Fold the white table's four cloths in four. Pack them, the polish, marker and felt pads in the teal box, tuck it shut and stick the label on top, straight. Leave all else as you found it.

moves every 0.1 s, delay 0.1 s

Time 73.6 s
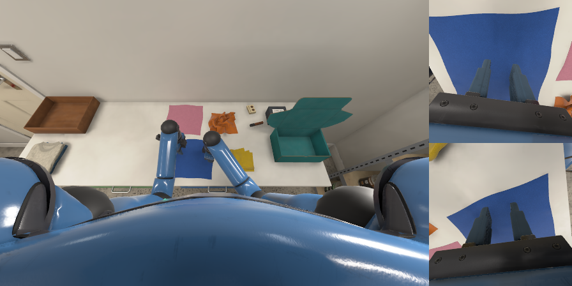C563 R495693324498600501475501403034e543650259 L450693336502600499524501597034e446650259 E500563

R493504514499485499500 L472505489501484502500
R494504514500485499500 L474505489501485502500
R497503509500490499500 L485502494500491501500
L496500498
hold
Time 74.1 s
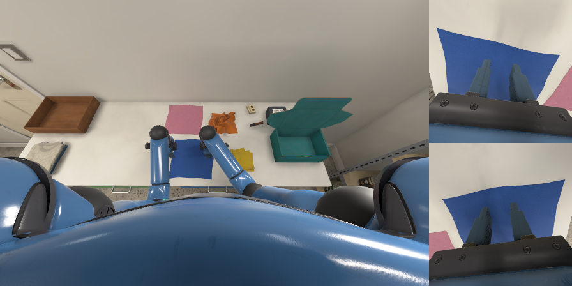C563 R492695331501600500499500400034e538648266 L438695331500600500501500600034e445651253 E500563

hold
hold
hold
hold
hold
R499511500 L499512500
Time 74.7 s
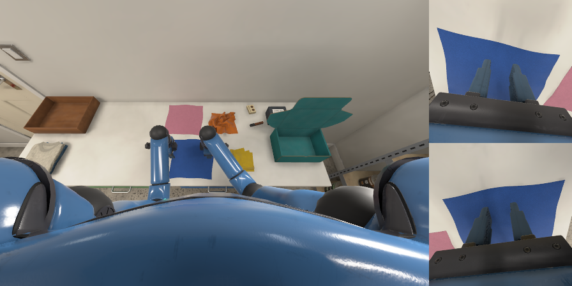C563 R492695330500600500499500400034e538648266 L438695331500600500501500600034e444651253 E500563

R499523500 L499524500
R500525499 L498526500
R499522500 L498522501
R499518500 L499518500
R500514500501501501500 L500514500
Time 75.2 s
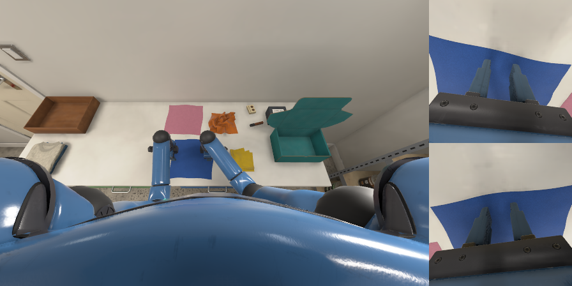C563 R492707330500600500499500400034e538648266 L438706331500600500501500600034e444651252 E500563

R500510500 L500510500
R500507500500500500500 L500508500
R500505500 L500505500
R500504500 L500503500
R500503500500500500497 L500503500500501500497
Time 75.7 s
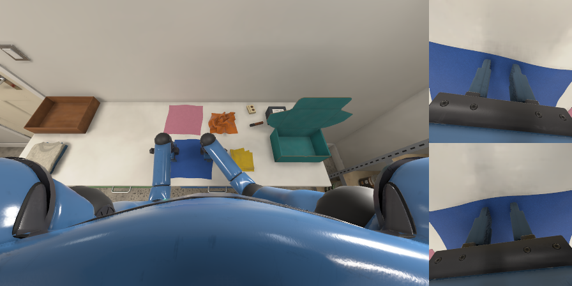C563 R492711331500600500498500400034e538648266 L437711332500600500501500600034e444651252 E500563

hold
L500503500500500500500
L500503500500500500496
L500503500500500500508
hold
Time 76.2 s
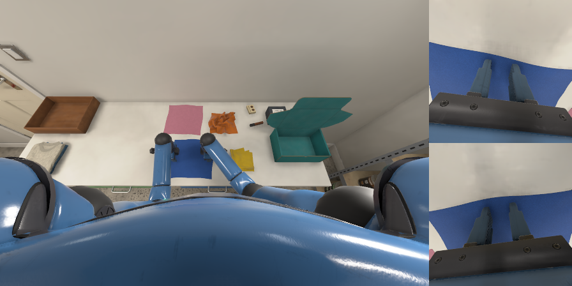C563 R491711331500600500498500400031e538648266 L437711332500600500502500600030e444651252 E500563

hold
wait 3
R500503500500500500497 L500503500500500500496
hold
hold
hold
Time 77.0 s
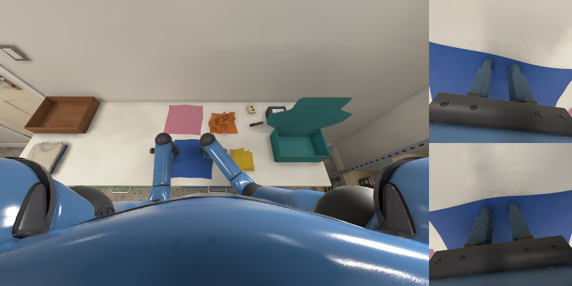C563 R491711331500600500498500400031e538648266 L438711332499600500502500600032e444651252 E500563

hold
hold
R500503500500500501495 L499503500500500500496
hold
hold
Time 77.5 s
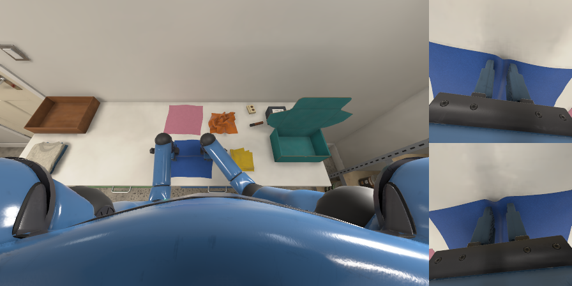C563 R491711331500600501498501400024e538648266 L437711332499600500502500600024e444651252 E500563

hold
R501503500500500500496 L500503500500500500495
hold
hold
hold
R500503500499500500496 L500503501500500500496
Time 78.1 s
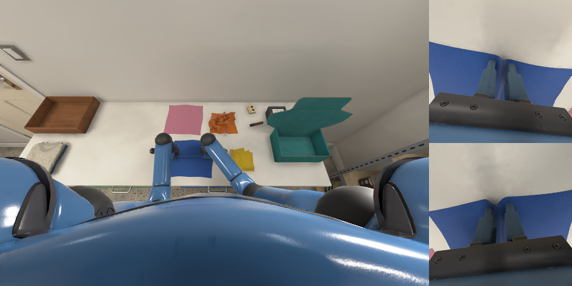C563 R491711331500600501498501400020e538648266 L438711332499600500502500600019e444651252 E500563

hold
hold
hold
R501503500500500500495 L499503500500500499496
hold
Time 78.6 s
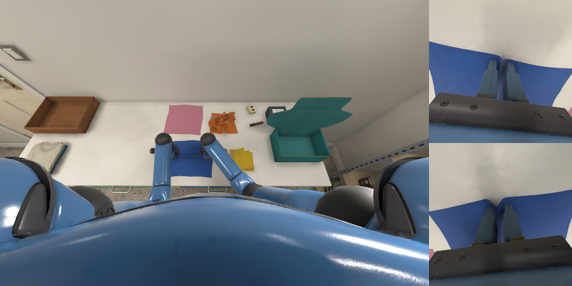C563 R491711331500600500498500400012e538648266 L438711332499600500502500600012e444651252 E500563

hold
hold
R501503499500500500497 L500503500500500500497
hold
hold
hold
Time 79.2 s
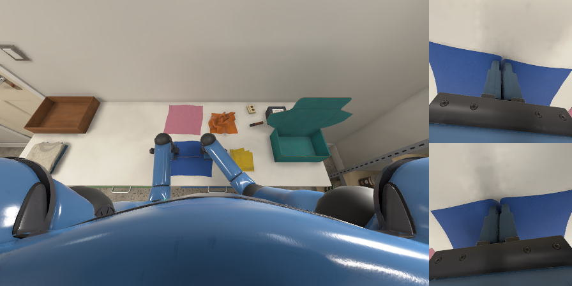C563 R491711331499600501498501400007e538648266 L437711332500600500502500600008e444651252 E500563

R500503500499500499497 L500503500500500500497
hold
R501503500500500500505 L500503500500500500505
hold
R501503500500500500495 L500503500499500500495
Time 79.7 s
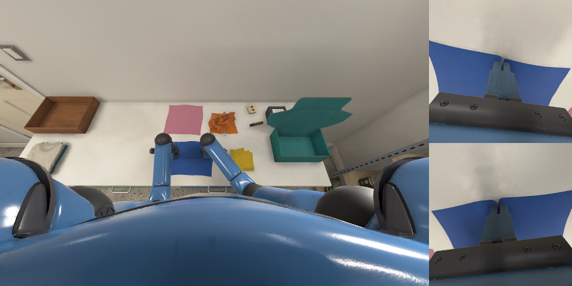C563 R491711331500600501498501400002e538648266 L438711332500600501502499600002e444651252 E500563

hold
hold
hold
hold
hold
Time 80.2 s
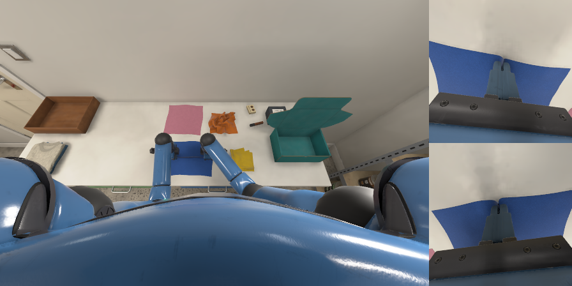C563 R491711331500600501498501400002e538648266 L438711332499600500502500600002e444651252 E500563

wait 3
L500503500500500500500
hold
hold
R500496500 L500495500501500500500
R500488501501500500500 L500488501
R500483502 L500484502501500500500
R501482501502500500500 L500482501502500500500
R501482502 L500482501502500500500
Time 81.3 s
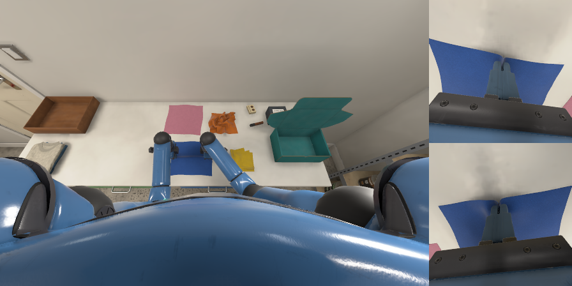C563 R492707331500600502498501400002e538648265 L438707332499600502502498600002e445651251 E500563

R500483502502500500500 L500482502502500500500
R500483503 L500482503
R500482503501500500500 L500482504501500500500
R500480505502500500500 L500481505502500500500
R500479507503500500500 L500480507502500500500
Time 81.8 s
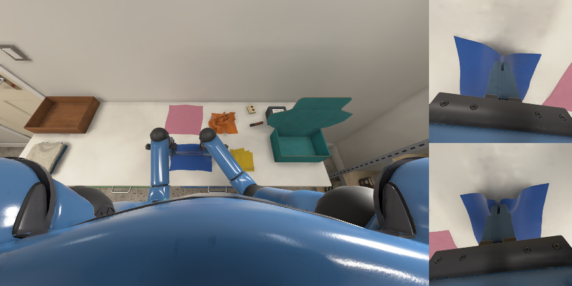C563 R492697332500600505498505400002e538648265 L438697333500600505502495600002e444651252 E500563

R501478509 L500478509502500500500
R501477512502500499500 L500477512502500500500
R500478514502500499500 L500478514503500500500
R500480515502500500500 L500480515
R500484515503500500500 L500484515502500500500
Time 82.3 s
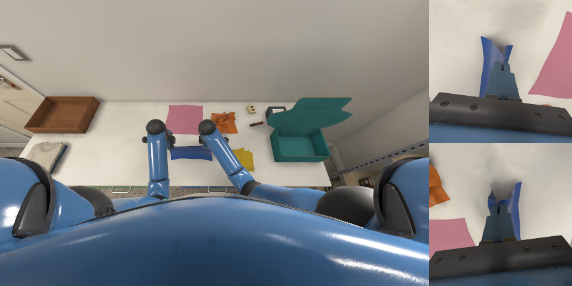C563 R492684338500600509498509400002e536646269 L438684339500600510502490600002e444651257 E500563

R500488515 L500488515502500500500
R501492514 L500491514
R500494514 L500494514
R500496514 L500496514
R500497514 L500497514
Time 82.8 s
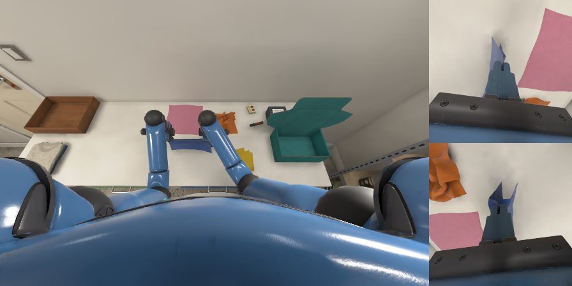C563 R492678346500599512498512401002e533644275 L438678347500599512502488599002e443649266 E500563

R501497514 L500497514
R500497514 L500497514500500500500
R500498514500500500500 L500498514
R501498515 L500498515
R501498516 L501498515500500500500
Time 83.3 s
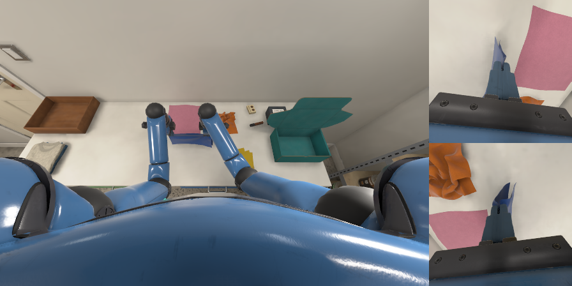C563 R492677354500599511498511401002e531641281 L438677355500599511502489599002e443647274 E500563

R500499515500500500500 L501499514
R500500508 L500499509
R500499502500500500500
L500499500500500500500
hold
